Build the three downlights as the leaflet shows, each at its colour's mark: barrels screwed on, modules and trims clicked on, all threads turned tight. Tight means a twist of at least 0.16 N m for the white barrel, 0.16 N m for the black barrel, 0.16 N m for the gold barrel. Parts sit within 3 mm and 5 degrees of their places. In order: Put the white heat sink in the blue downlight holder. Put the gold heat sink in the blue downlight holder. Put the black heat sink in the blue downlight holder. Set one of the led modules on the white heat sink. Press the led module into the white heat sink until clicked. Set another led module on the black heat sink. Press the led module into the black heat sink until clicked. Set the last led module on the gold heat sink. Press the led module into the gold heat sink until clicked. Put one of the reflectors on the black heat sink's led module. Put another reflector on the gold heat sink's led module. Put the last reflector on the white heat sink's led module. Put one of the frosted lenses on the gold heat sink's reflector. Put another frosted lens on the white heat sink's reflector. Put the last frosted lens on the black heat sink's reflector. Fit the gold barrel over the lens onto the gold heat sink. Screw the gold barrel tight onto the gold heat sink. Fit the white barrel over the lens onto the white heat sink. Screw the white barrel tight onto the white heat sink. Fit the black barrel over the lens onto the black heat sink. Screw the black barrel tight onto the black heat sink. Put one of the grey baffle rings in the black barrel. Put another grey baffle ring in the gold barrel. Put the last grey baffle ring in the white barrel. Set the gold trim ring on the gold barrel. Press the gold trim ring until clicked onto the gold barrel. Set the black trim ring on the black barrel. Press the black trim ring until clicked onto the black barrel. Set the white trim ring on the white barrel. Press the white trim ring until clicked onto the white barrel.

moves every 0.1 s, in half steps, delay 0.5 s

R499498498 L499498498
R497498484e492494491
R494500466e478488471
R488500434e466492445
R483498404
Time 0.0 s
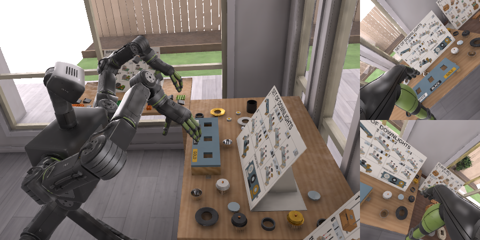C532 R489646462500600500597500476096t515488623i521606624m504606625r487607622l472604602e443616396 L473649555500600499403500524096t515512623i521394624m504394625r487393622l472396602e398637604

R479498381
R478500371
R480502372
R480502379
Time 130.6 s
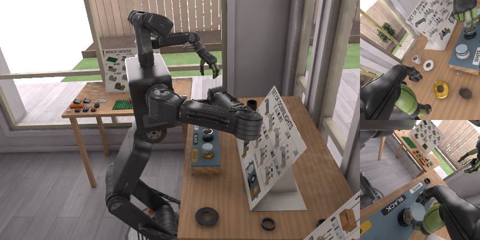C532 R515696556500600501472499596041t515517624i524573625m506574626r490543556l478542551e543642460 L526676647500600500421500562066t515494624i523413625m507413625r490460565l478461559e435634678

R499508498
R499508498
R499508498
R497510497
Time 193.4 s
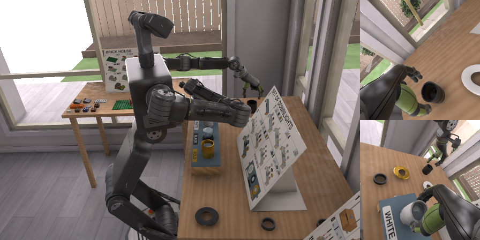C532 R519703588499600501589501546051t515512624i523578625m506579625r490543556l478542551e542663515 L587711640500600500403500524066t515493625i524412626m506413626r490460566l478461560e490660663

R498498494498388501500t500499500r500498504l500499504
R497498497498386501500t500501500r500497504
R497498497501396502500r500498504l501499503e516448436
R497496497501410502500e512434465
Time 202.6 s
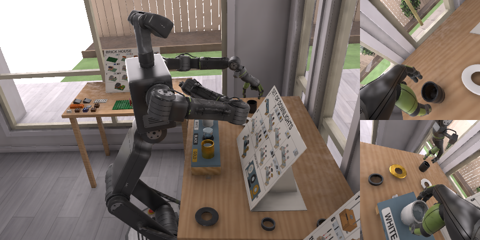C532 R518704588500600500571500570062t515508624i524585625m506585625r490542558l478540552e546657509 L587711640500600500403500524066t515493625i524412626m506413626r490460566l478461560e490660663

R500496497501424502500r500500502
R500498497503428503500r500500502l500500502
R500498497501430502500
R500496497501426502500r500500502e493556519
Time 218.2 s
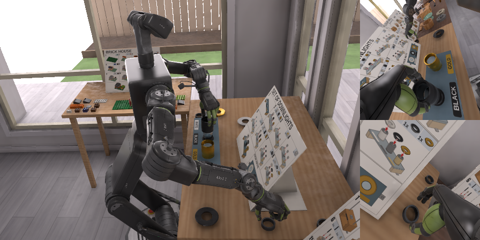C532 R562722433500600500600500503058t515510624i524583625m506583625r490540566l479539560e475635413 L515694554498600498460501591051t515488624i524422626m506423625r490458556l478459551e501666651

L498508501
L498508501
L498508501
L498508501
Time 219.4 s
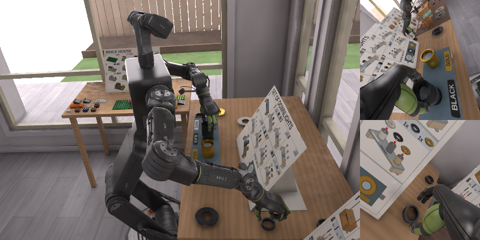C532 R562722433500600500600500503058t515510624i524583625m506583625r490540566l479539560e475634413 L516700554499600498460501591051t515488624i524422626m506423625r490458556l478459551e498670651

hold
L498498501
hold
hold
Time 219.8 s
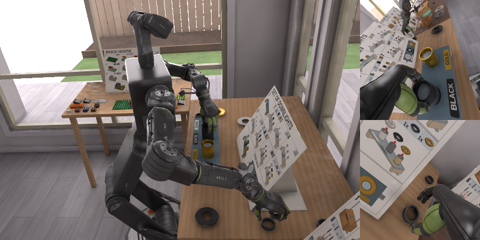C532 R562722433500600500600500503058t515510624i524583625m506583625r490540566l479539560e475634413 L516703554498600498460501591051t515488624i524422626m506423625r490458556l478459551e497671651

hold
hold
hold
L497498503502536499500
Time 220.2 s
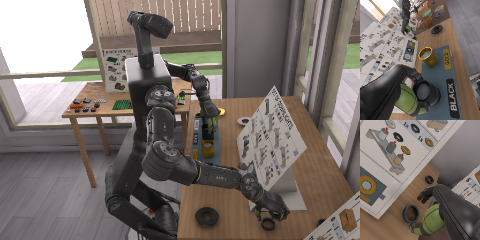C532 R562722433500600500600500503058t515510624i524583625m506583625r490540566l479539560e475635413 L516703554499600498460501591051t515488624i524422626m506423625r490458556l478459551e497671651

L496498501504572499500
L497498503503592500500e537452491
L495498504500600500500
L495496504498606501500
L495496504500612503500
L495496504501614502500
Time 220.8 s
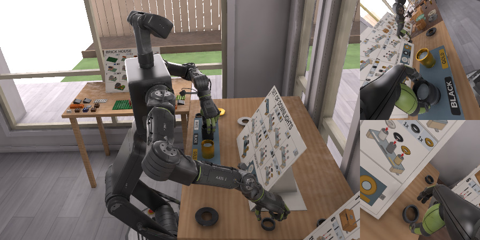C532 R562722433500600500600500503058t515510624i524583625m506583625r490540566l479539560e475635413 L515703554499600500484500599051t516488624i524422626m506423625r490458556l478459551e500668651

L495496504501614502500e559480415
L498496504501614502500
L500496503500614500500t501482498i498510498m501509498r500499499l500499500e548472408
L498496501500604500500t500492499i499504499m500504499e543450418
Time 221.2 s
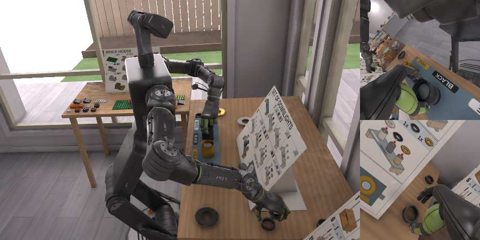C532 R562722433500600500600500503058t515510624i524583625m506583625r490540566l479539560e475634413 L515704554500600500556500583051t516488625i524422626m506423625r490458556l478459551e509662643

L498496501500586500500t500501500i500499500m500499500r500501500l500501500e536432432
L498496501500524500500t500503500i500497500m500497500r500501500l500501500e517452474
L498496501502452499500t500504500i500496500m500495500
L498498504500406497500t500505500i500493500m500493500r500501502l500500502
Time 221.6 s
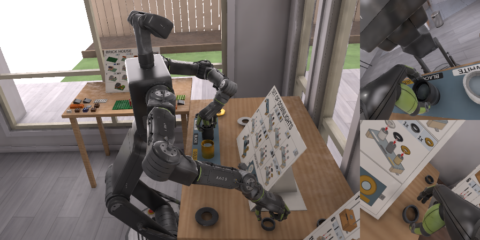C532 R562722433500600500600500503058t515510624i524583625m506583625r490540566l479539560e475635413 L515704555500600500599500512051t516488625i524422626m506423625r490458556l478459551e521658625

L498500501499392498500t499502500r500501506l501501503
L498500501499386498500t499500500i500498500r500501505l501502504
L499500498499386498500m501500500l501501505
L500500500499388498500t500499500r500500502
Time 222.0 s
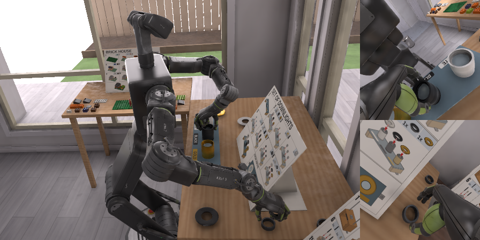C532 R562722433500600500600500503058t515510624i524583625m506583625r490540566l479539560e475635413 L515703554500600501600500493057t516491625i524419626m506419626r490458556l478459551e524649621

L498500501499390498500t500499500r500500502l500500503
L498500501499396498500
L498498501497404497500r500500502l500500502e462512541
L498498501497406497500t500496500i500504500m500505500r500500503e457560521
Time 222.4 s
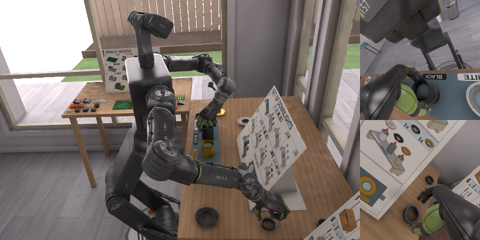C532 R562722433500600500600500503058t515510624i524583625m506583625r490540566l479539560e475634413 L516704554500600501573499568064t515493625i524414626m506414626r490460561l479461556e515652640

L498498501499404498500e460586503
L500498503499424498500t500496500i500504500m500505500
L498498501499498498500t500496500i500499500m500506500
L497500500500566500500t500496500i500499500m500501500
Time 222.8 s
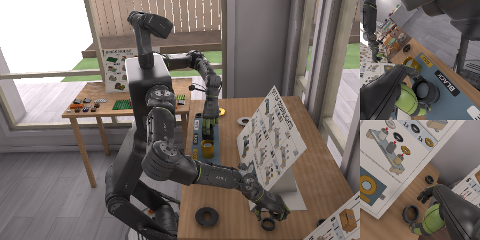C532 R562722433500600500600500503058t515510624i524583625m506583625r490540566l479539560e475634413 L516704555500600501506499600063t515492625i524415626m507415626r490460564l478461559e506653652

L498498501500592500500t500500499i500501500m500501500
L497496500498596501500t500493499i499506499m500505498r500500499l500500499
L496496501500602503500t500485498i499510499m500510497r500500497l501500497
L496496501498610501500t501480497i499511499m500511497
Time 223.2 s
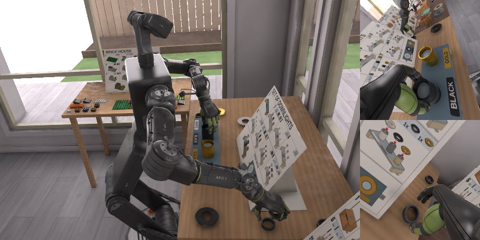C532 R562722433500600500600500503058t515510624i524583625m506583625r490540566l479539560e475634413 L515703554499600500466500594054t515488625i524418626m507420626r490460566l479461560e501663653

L494496500498614501500r500500497
L496496501498614501500t501480497i499511499m500511498r499500497l501500498
L496496501498614501500l500500498e552486407
L496496501501612502500t501482497i500509499m500509498r500500498
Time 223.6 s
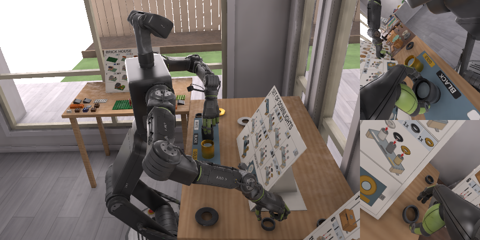C532 R562722433500600500600500503058t515510624i524583625m506583625r490540566l479539560e475634413 L516704554500600501534499594052t515487624i523419625m506421625r491460565l479461559e508657648

L496496501501608502500t500492499i500503500m500503499r501500500l501500500e539474408
L497496500500596500500t500501500i500499500m500499500r501500502l500500501e533456419
L497496500500534500500t500502500i500497500m500497500e516462470
L497496503500456500500t500504500i500495500m500495500l500500501
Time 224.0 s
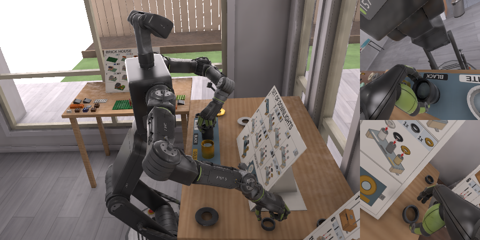C532 R562722433500600500600500503058t515510624i524583625m506583625r490540566l479539560e475634413 L516704554500600500593500538051t515486624i523420625m506422625r490460561l479461556e519656631

L498498507500408500500
L500500506500390497500i500498500
L500502503500386497500m500498500r499500501l500500501
L500500500499384498500t500501500r499500502l500500502
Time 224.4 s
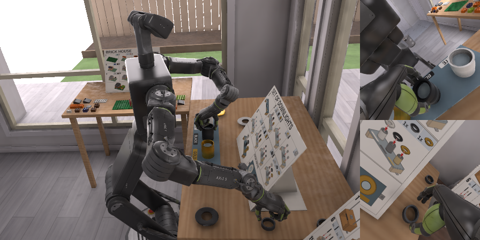C532 R562722433500600500600500503058t515510624i524583625m506583625r490540566l479539560e475634413 L515704554500600500598500480054t515488624i524418625m506420625r491460562l479461556e525649618

L500500500499386498500
L498500501499390498500m500499500r500500502l500500502
L498500501497396497500
L498498501497404497500r500500501e460514542
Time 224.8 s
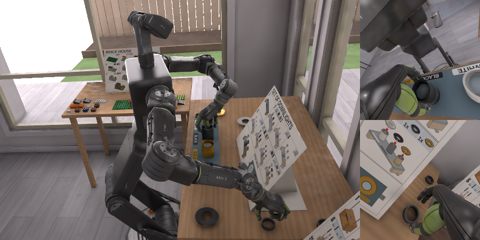C532 R562721433500600500600500503058t515510624i524583625m506583625r490540566l479539560e475635413 L516704555500600501586499551061t515491624i524414625m506416625r491460563l479461557e518652635

L498498501499406498500t500494500i500505500m500505500e461548523
L498498501499406498500
L500498503499422496500i500505500m500505500
L498498501499490498500t500501500i499500500m500505500
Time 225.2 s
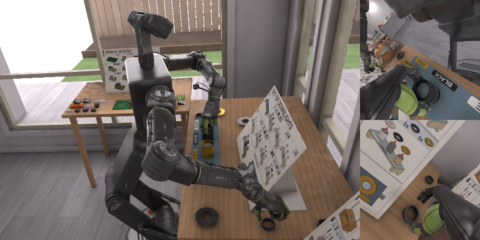C532 R562722433500600500600500503058t515510624i524583625m506583625r490540566l479539560e475635413 L516704554500600501523499597062t515492624i524414625m506415625r490460565l479461559e508652650

L496498498500558500500t500497500i500502500m500501500
L497498500500588500500t501488499i500506499m500504499r500499498l500500498
L497496500498592501500t501481498i500510499m500508498r500500497
L496496501500596503500t501480497i499511499m500510498l501500497
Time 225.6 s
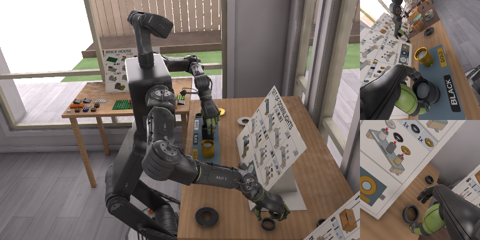C532 R562722433500600500600500503058t515510624i524583625m506583625r490540566l479539560e475634413 L516704555499600500460499592054t515488624i524418625m506419625r490460566l479461559e502661653

L496496501500602503500t501480497i499512499m500511498r500500497
L496496501498608501500r500500497l501499498
L496496501498612501500i499512499l501499498
L496496501498614501500r500500497l500500498e552492407
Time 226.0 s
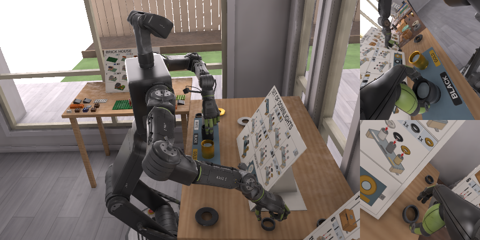C532 R562722433500600500600500503058t515510624i524583625m506583625r490540566l479539560e475634413 L516704554500600501511499599051t515486624i524418625m506420625r490459564l478461558e506654652

L497496500500614503500l500500498e550478404
L496496501501610502500t501488499i499506500m500505499r500500499l500500499e542472405
L496496501500604500500t500499500i500501500m500501500r500500501l500500501
L497496503500562500500t500502500i500498500m500498500
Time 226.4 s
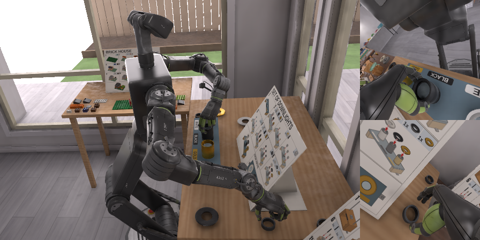C532 R562722433500600500600500503058t515510624i524583625m506583625r490540566l479539560e475634413 L516704554500600500578500563051t515486624i524419625m506421625r490460561l479460555e516654638

L497496503502486499500t500503500i500496500m500496500
L498498504500424497500t500505500i500495500m500494500r500500502l501500502e483506557
L500500506499394498500t500504500m500495500r500500503l501501502
L500500503499388498500t500502500i500499500r500499503l500501504e462508591
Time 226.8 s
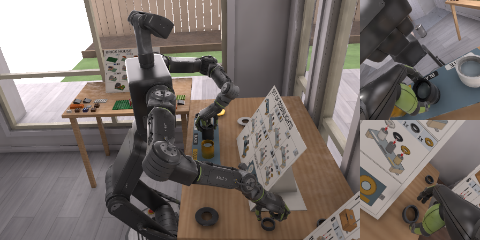C532 R562722433500600500600500503058t515510624i524583625m506583625r490540566l479539560e475634413 L515704554500600500599500487052t516487625i524419626m506421625r491460559l479460554e524650619

L498500501499386498500m500499500r499499503l500500502
L500500500499388498500r500500502l500500502e453496586
L498500501499390498500r500500502
L498500501499396498500l500500501
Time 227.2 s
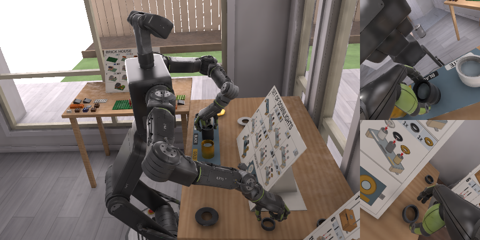C532 R562722433500600500600500503058t515510624i524583625m506583625r490540566l479539560e475634413 L515704554500600500597500524062t515492625i524414626m506416625r491460562l479460556e521651628

L498500501499404498500l500500501
L498498501499410498500t500499500m500501500e464530531
L498498501499410498500t500496500i500504500m500505500e459578514
L500500503500404497500e466588498
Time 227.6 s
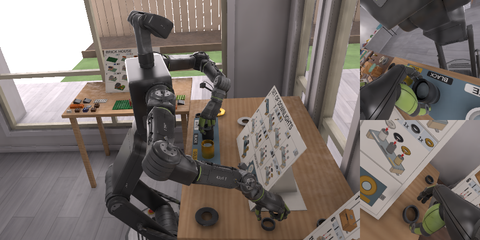C532 R562722433500600500600500503058t515510624i524583625m506583625r490540566l479539560e475634413 L516704554500600501548499588063t515492625i524414626m506415625r490460565l479461559e512651646

L500498503499426496500t500496500m500505500
L500496500497464497500t500496500i500504500m500505500
Lt500501500i500504500m500505500
Li500505500m500505500
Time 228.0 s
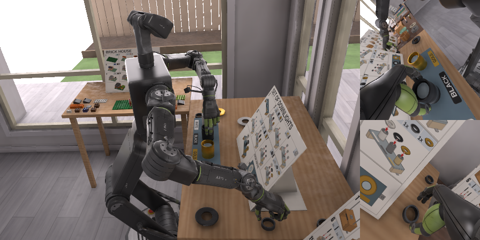C532 R562722433500600500600500503058t515510624i524583625m506583625r490540566l479539560e475635413 L516704554499600501482499598061t515491625i524415626m506416625r490459566l479461560e503657653

Lt500495499i499502499m500502499
L497500503500524500500t501486498i499504499m500504498r500500498l500500498
L494500502501562502500t501478497i499507499m500507498r500500497l501500497
L496498501501586502500t501479497i499510499m500509498e525442502
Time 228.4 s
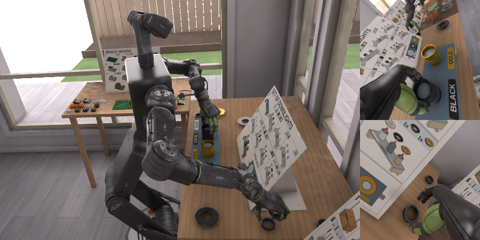C532 R562722433500600500600500503058t515510624i524583625m506583625r490540566l479539560e475634413 L516704554500600500451500587054t515489625i524419626m506422626r490459566l479461560e501665652

L496496501500592503500t501480497i499512499m500511498r500500497l501499497
L496496501498592501500i499513499r500500497
L496496501498598501500l500500498
L494496502500606503500r500500497l500500498
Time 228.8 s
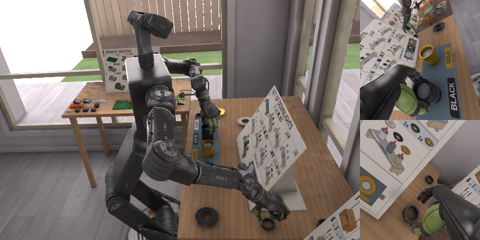C532 R562722433500600500600500503058t515510624i524583625m506583625r490540566l479539560e475634413 L516704554500600501470499595051t515487624i523419625m506422625r490459564l479461558e502661653

L496496501501610502500
L496498501500612500500r499499497l500499498
L497498500500614500500e551488406
L497496503501614502500t500484498i499509499m500509498e548472403
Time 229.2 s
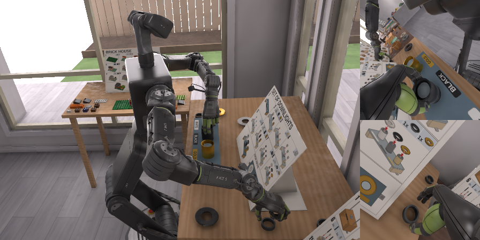C532 R562722433500600500600500503058t515510624i524583625m506583625r490540566l479539560e475634413 L516704554500600500537500593050t515486624i524419626m506422625r491459561l479460555e509655648

L497496503501608502500t500494500i500504500m500503500r501500500
L498496501500592500500t500501500i500499500m500499500r501501501l500501501e528468423
L498496501500524500500t500503500i500497500m500497500e513464475
L497496503502448499500t500504500i500495500m500495500
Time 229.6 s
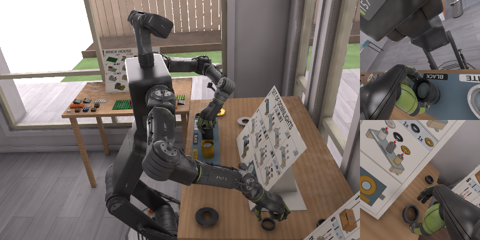C532 R562722433500600500600500503058t515510624i524583625m506583625r490540566l479539560e475634413 L516704554500600500593500536050t515486624i524420626m506423625r490459558l479459553e519654631

L498500504500404497500t500504500i500494500m500493500r500500502l500500502
L498502504499390498500i500498500m501494500
L500500503499386498500t500501500m501497500r499499504
L498498501499386498500r499500504l500500502
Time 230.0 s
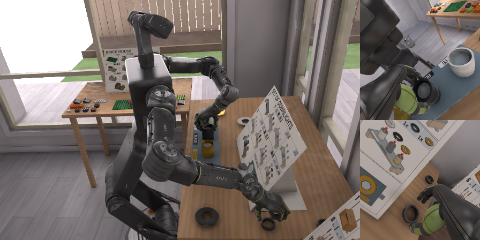C532 R562722433500600500600500503058t515510624i524583625m506583625r490540566l479539560e475634413 L515704554500600500598500481054t515489624i524418626m505421625r491460558l478460553e525648618

L497498500499388498500r499500504e453494580
L498500501499392498500r500501503
L501500502499398498500r500500502l501500502
L498498501497406497500r500500502e464508541
